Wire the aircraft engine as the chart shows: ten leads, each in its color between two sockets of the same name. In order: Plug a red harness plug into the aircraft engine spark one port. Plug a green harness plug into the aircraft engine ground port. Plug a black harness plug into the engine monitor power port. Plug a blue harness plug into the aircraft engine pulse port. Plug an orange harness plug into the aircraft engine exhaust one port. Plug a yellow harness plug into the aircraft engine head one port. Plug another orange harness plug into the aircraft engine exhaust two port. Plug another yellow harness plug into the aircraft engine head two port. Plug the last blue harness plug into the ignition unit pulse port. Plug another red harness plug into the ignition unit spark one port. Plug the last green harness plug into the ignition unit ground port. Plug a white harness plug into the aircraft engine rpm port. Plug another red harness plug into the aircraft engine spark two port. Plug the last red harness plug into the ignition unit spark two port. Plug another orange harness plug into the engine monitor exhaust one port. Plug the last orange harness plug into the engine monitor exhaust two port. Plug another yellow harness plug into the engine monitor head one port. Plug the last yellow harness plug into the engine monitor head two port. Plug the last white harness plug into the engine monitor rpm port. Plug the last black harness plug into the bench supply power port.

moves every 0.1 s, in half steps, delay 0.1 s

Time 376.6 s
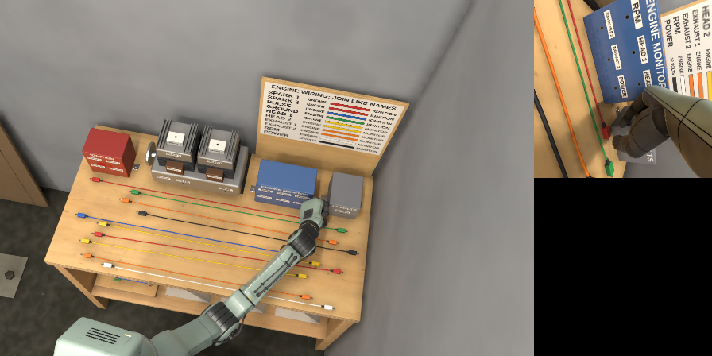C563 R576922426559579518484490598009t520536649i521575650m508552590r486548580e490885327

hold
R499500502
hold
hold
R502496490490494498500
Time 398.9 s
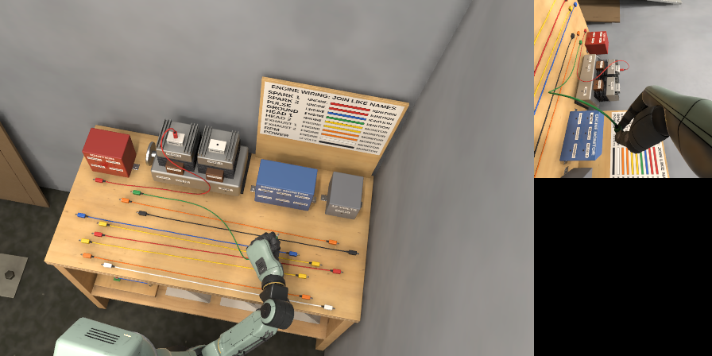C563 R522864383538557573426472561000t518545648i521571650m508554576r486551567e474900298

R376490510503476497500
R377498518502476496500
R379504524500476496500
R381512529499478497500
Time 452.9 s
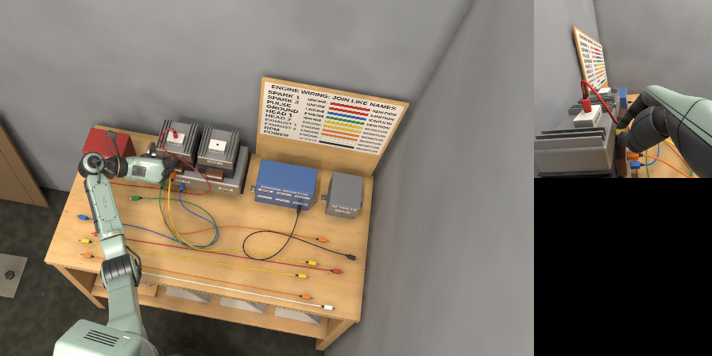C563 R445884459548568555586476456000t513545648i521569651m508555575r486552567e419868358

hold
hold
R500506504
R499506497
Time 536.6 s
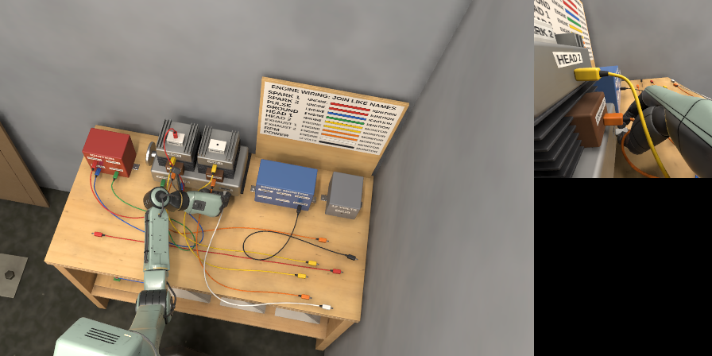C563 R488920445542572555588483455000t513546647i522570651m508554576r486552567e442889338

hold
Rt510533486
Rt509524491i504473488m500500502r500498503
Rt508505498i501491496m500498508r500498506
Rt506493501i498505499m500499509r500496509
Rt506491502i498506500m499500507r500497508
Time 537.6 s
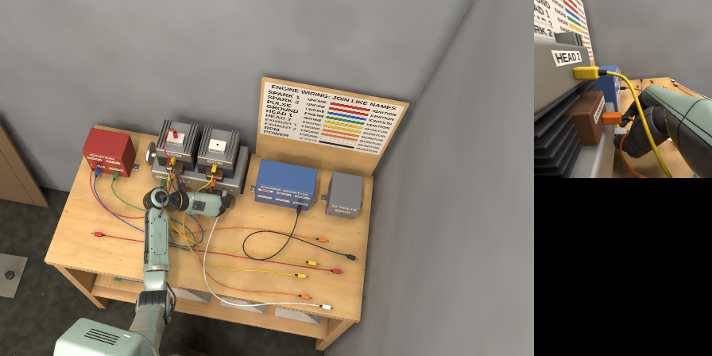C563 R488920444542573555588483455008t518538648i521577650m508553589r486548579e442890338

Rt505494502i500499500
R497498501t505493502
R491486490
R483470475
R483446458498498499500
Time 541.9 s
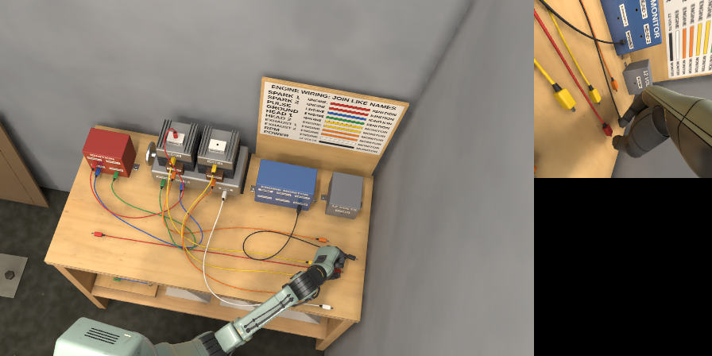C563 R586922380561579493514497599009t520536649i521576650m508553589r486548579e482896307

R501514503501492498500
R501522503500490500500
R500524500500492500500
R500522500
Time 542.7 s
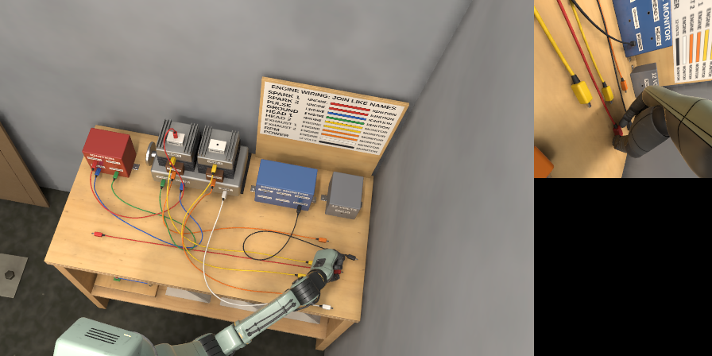C563 R587929380562579498507497600009t519536649i521576650m508553589r486548579e481896306

hold
R500504500
hold
R500504500
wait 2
Rt501502500i500497500
R500504500t501504500i501496500
Ri501495500
R501506498t501505500i501495500
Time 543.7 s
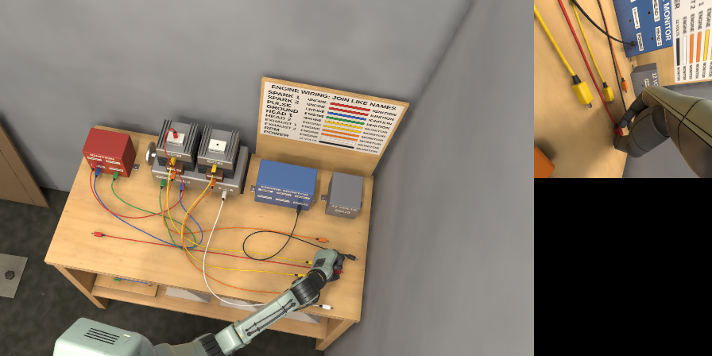C563 R587929380562578498507497600006t519539649i521574650m508553589r486548579e481896306

Rt501504500i501494500
Rt501504500i501493500
Rt500501500i500496499
Rt502513496i503484494m500500498r500501498
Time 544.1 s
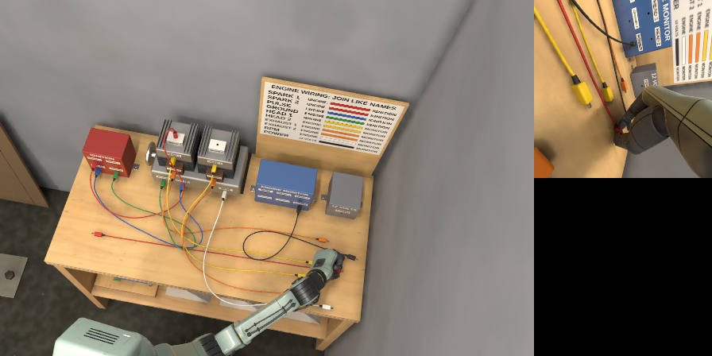C563 R587929381562578499507496600002t519541649i521572652m508553589r486548579e481896306

Rt503526489i505472487m500500496r500500496
Rt505535484i507464482
Rm500500496r500500497
Rm500500496r500500497
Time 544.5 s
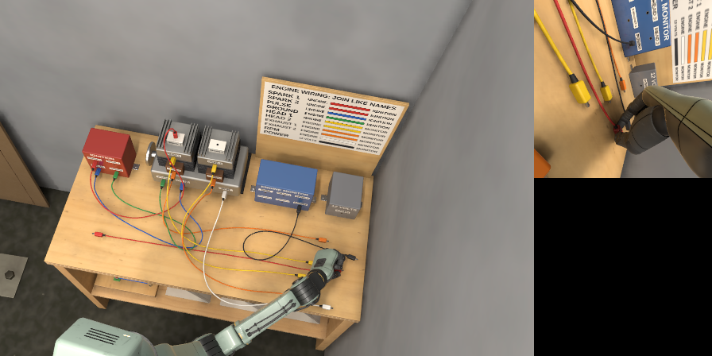C563 R587929381562578499507496600000t517545648i524570650m508553586r487548576e481896306

Rt509533485m500500496r500500497
Rm500500496r500501497
Rt510533485m500500496r500501497
hold
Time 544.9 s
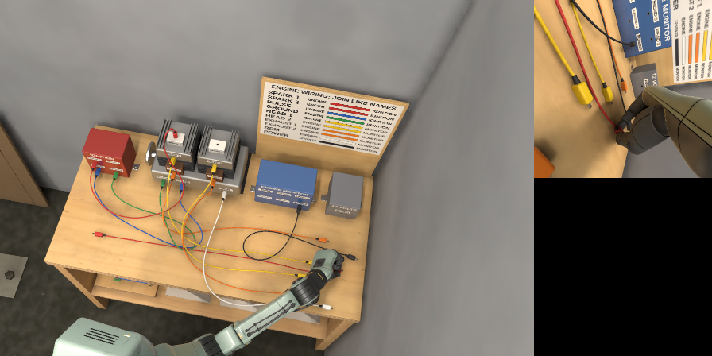C563 R587929381562578499507496600000t516544648i522570650m508553580r486549572e481896306

R501494498m500500497r500501497
R501472498498500506500
R501440503502502516500t510530487i506468485m500501498r500501498
R497412507504502530500t509525490i504473488m500501498r500502498
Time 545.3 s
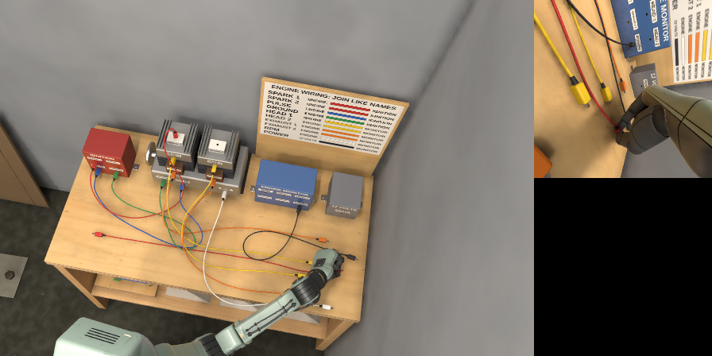C563 R586925380559581498507497600000t516544648i522569650m508553577r486550568e484895307

R485402515505500544500t510530487i506468485
R465404531507500555500t509534485i507465483
R444414543506502561500
R426430551506502561500
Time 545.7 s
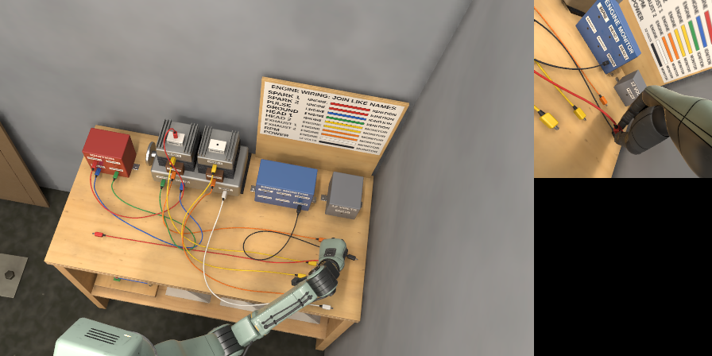C563 R580905385529596502509495599000t519544648i521569650m508554575r486552567e499884315

R413442554507502560500t508534484
R408444552507500555500
R404444546505500548500
R402446540505500544500
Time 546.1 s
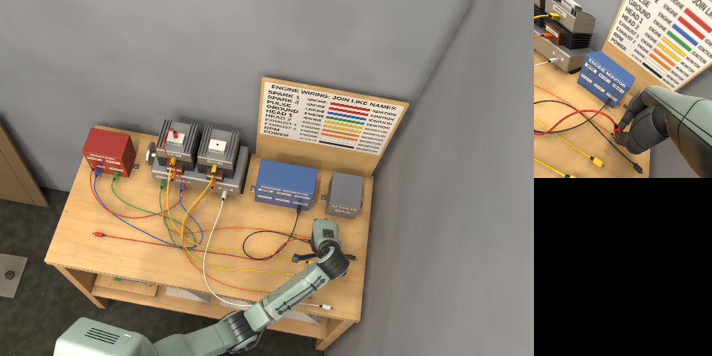C563 R559892396487599506512495599000t519544648i521570650m508554575r486552567e504878322

R397446536505500539500
R395444531505502535500
R395446531504500532500
R395446535504500530500
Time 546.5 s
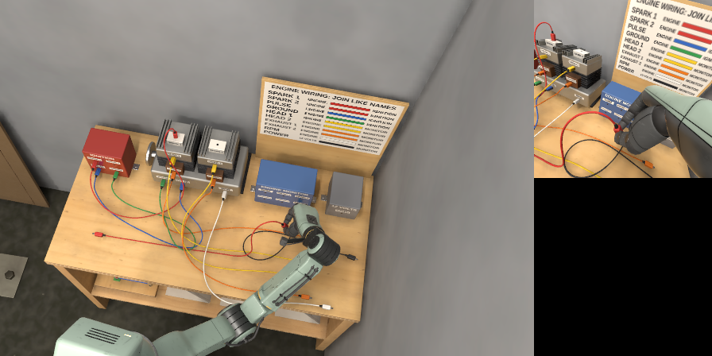C563 R535880404461592509515496599000t519544648i521570650m508554575r486552567e500879326

R397448542503500529500
R401450553503500528500
R409450565504500526500
R414452574504500526500
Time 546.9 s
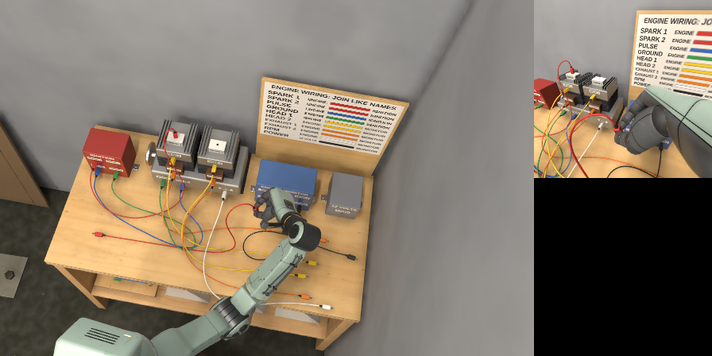C563 R512868414444582512516497599000t519544648i521570650m508554575r486552567e495879332

R420456579502500525500
R426458586503500523500
R431460594504502521500
R437462599505502519500
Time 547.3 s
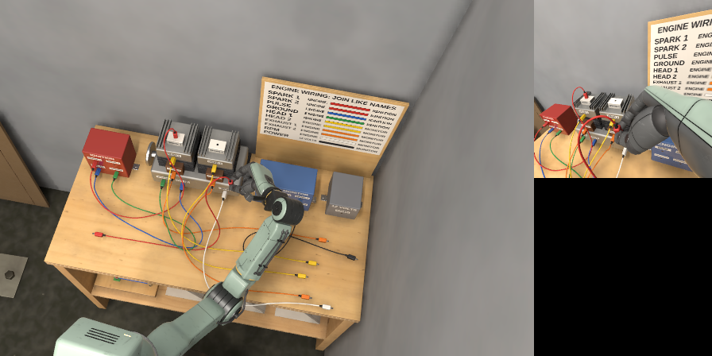C563 R494858433430570512516498599000t519544648i521570650m508554575r486552567e491873343

R451474603504502515500
R471492607504502511500
R489506602503502508500
R503518584
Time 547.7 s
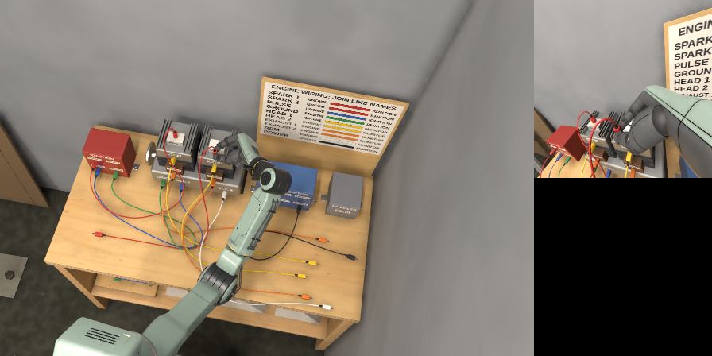C563 R484854456423562513515499599000t519544648i521570650m508554575r486552567e488863355

R509524559
R507526529
R502526510
R502524501
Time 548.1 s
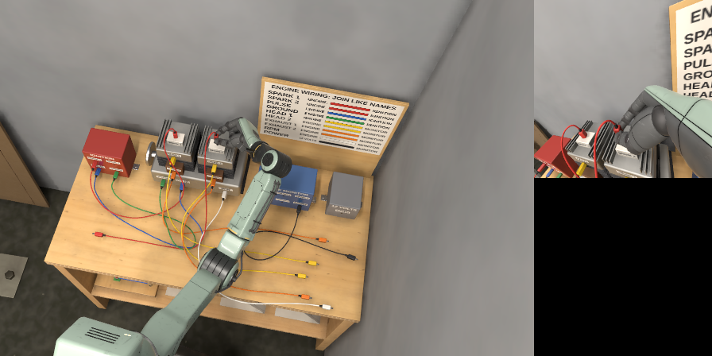C563 R485859466422561513516498599000t519544648i521570650m508554575r486552567e488859359

R502518501t509529488i506470487
Rt508522492i504477491m500501499r500500499
Rt507515495i503483494
Rt505515495
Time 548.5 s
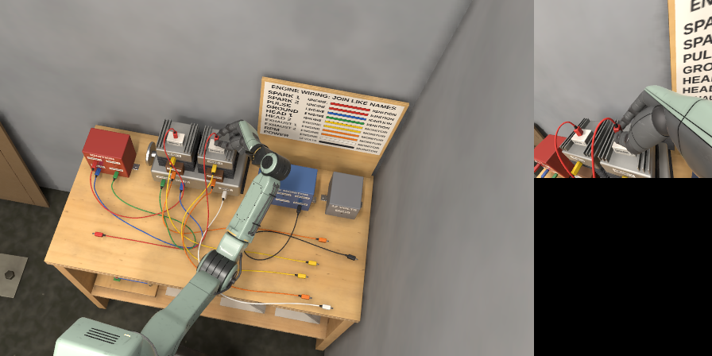C563 R486862467423562514517498599000t522543648i521570651m508555574r486552566e488860358

Rt503516495m500500501r500500501
hold
hold
R501502498503500497500
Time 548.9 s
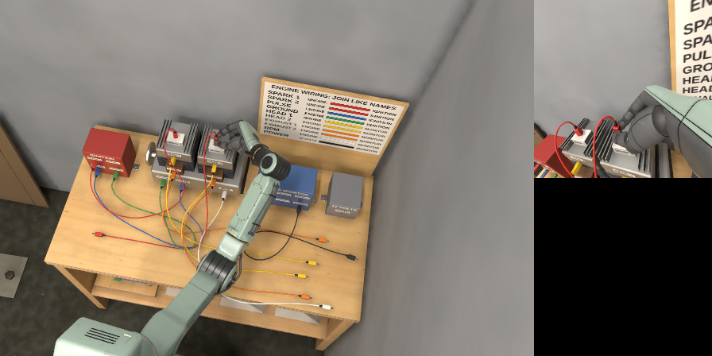C563 R486862467423562515517498599001t523543649i522570651m508555575r486552567e488860358

R503504499509500495500
R503506499514500493500t501516494m500499500
R503506499514500493500
R501514498511500496500
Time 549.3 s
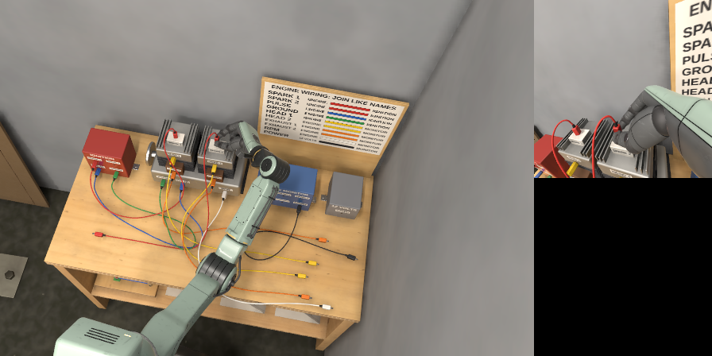C563 R486863467425564519516490598000t522543648i522570651m508554575r486552567e487864356

R501518498505500498500
R500520500503500499500
R500516500
R500510500
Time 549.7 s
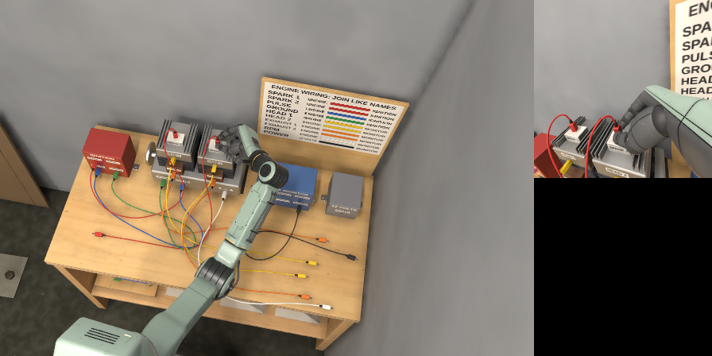C563 R486866467427564522516485598000t522543648i522570651m508554575r486552567e486866354

Rt501519493i503479492
Rt502523492i504476490
Rt502526490i505472488
R498504499496500498500t502531487i506468485
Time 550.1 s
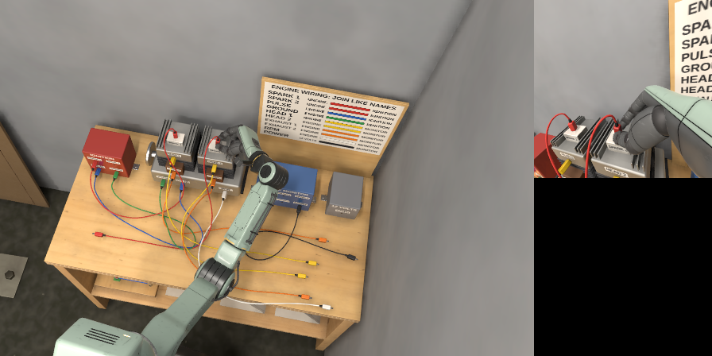C563 R487867467426564522516485597000t522543648i522570650m508554575r486552567e486866354

R497502503492500492500t503534484i506465482
R496500505490500489500
R496506505492500492500
R497512501497500497500
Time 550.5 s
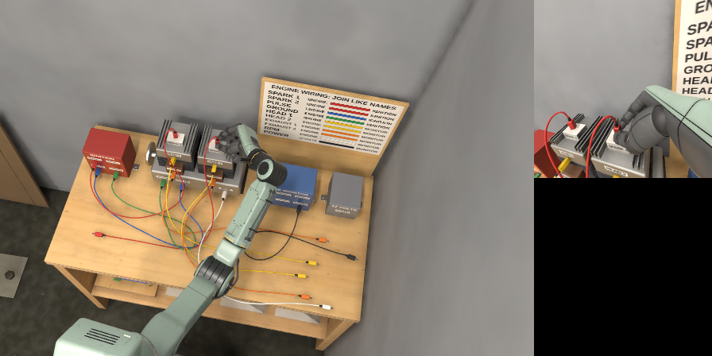C563 R486867467430569519516489598000t521544648i522570650m508554575r486552567e486864356

R500518500
R499522502
R497524501
R497524501
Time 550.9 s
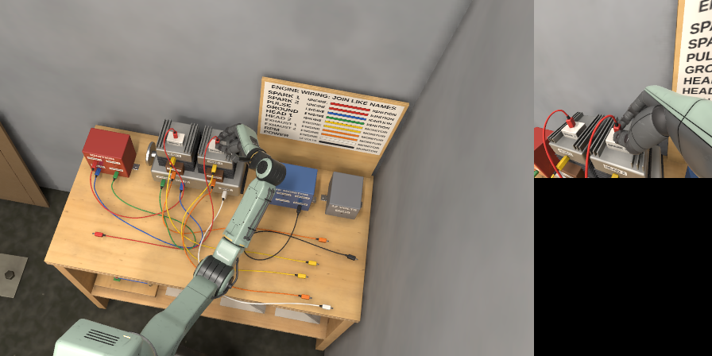C563 R486868467430569519516489598000t522544648i522570650m508554575r486552567e486865356

hold
R497518501
R499510502t501532486i506464482
R497504501
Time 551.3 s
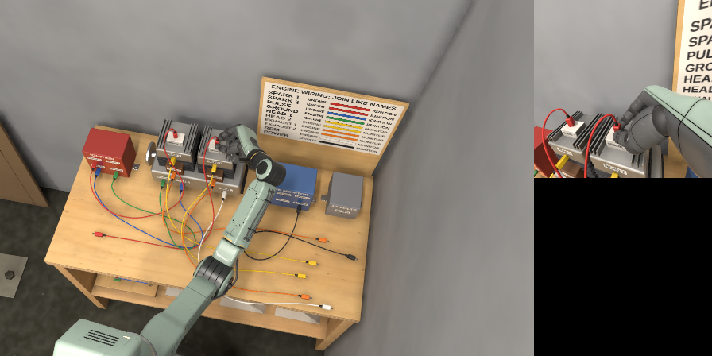C563 R486868467430569519516489598000t522544648i522570650m508554575r486552567e486865356

R497502501
hold
hold
R500500500
hold
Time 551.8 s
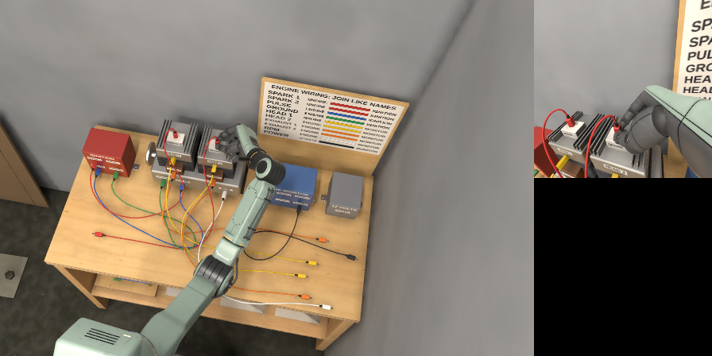C563 R486868467430569519516489598000t521544648i522570650m508554575r486552567e486864356

hold
hold
R500500500
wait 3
Rt501524491i504474489
Rt500507498i501492498
Rt500499500i498500500
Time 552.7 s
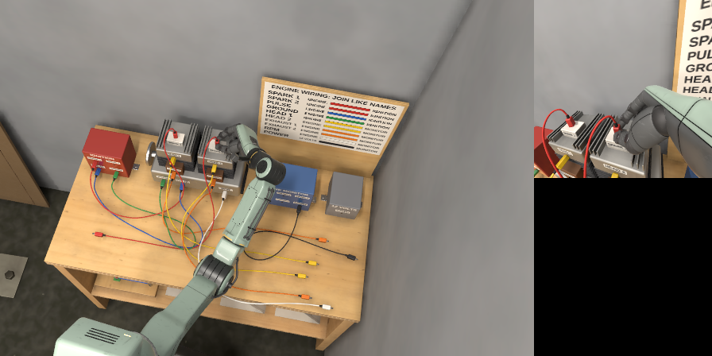C563 R486868467430569518516490598000t522543648i527570651m508554575r486552567e486864356

Ri495500499
Rt500499500i499500499
Ri499500500
Rt500497500i499503500
Rt500494500i499505499m500500502r500498504
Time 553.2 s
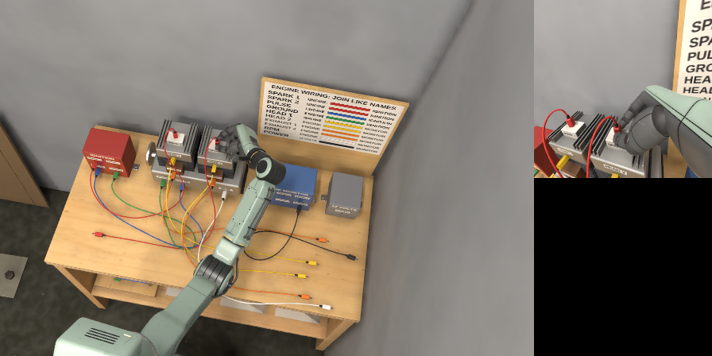C563 R486868467430569519516489598003t521541648i522573651m508554575r486552567e486864356

Rt499494500i499504499m500499508r500498506
Ri500502500m500499506r500499506
Rt499500500m500499509r500499507
Ri500499500r500499506
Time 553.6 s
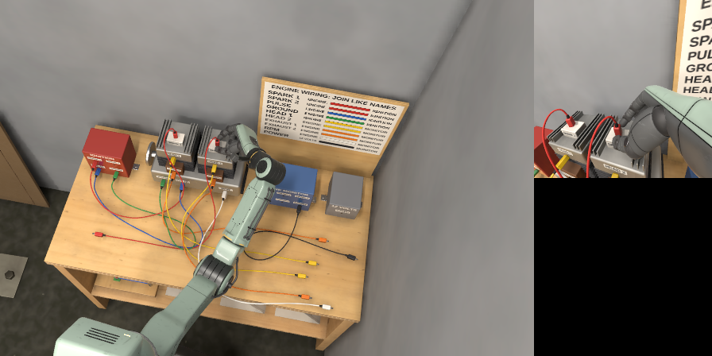C563 R486868467430569519516489598011t520535648i521577650m508553582r486550573e486864356

R503496499m500500506r500499505
R512482497
R523464492
R527440479
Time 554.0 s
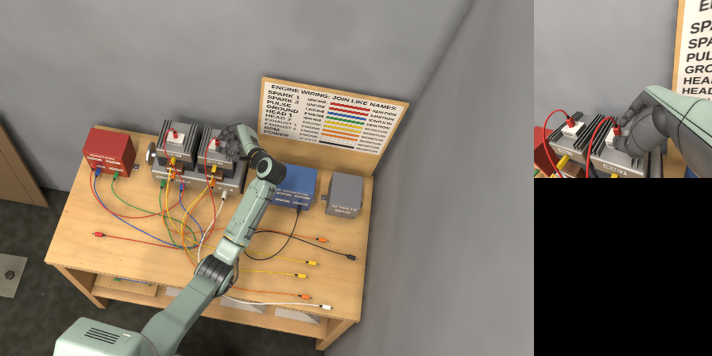C563 R488865467430569519516489598009t520536648i521577650m508552589r487549579e488863356

R519428462
R487430449499500497500
R459442439
R441446431496498498500
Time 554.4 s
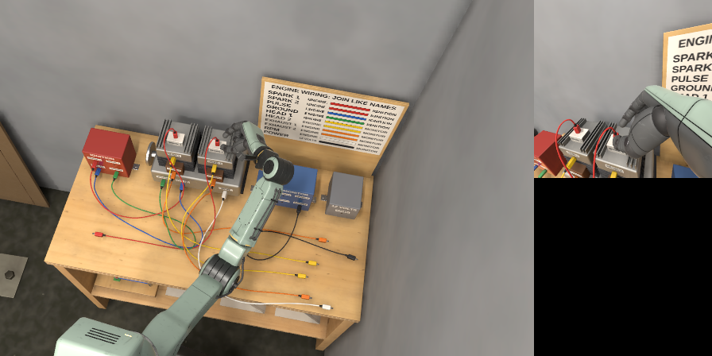C563 R489850457431570519516489598009t520536648i521576650m508552589r487549580e488865354

R430446426
R422450423496498500500
R418454423494496499500
R412462427494496498500
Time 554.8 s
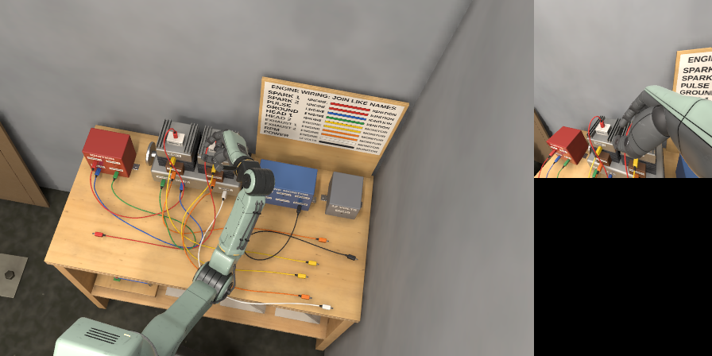C563 R473839441432571518517491598009t520536648i521576650m508552589r487549580e483870352

R404472430494496498500
R397488440492498499500
R391504450492498499500
R391526464493496497500
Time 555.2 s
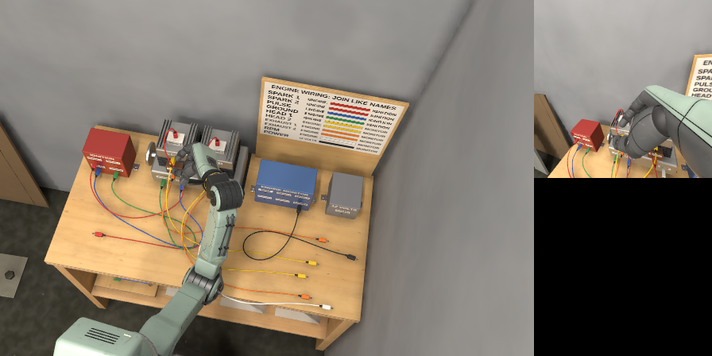C563 R452834426434574515517494598009t520536648i521576650m508552589r487549580e472875352

R394548478494496498500
R402568486494498498500
R411580485494498498500
R420586483496498498500
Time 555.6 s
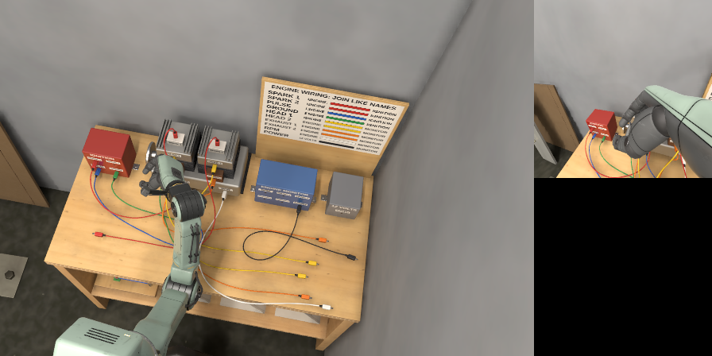C563 R429846421436576511515498599009t520536648i521576650m508552589r487549580e456885344

R425592481496500498500
R431594479496500498500
R436598477496500498500
R440600476
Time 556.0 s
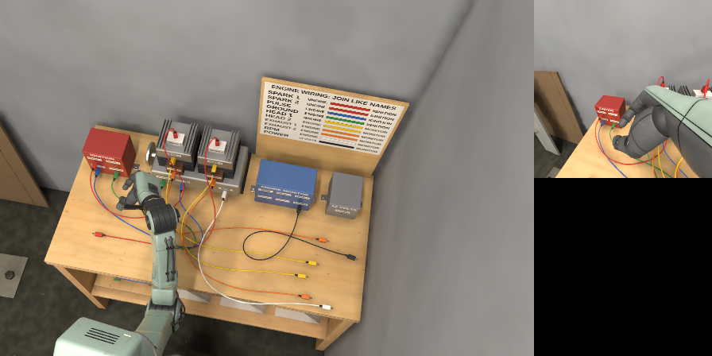C563 R413867416437577509515501599009t520536648i521576650m508552589r487549580e446896327

R443600475498500499500
R444602474498500499500
R447602472498500499500
R448604473498500499500
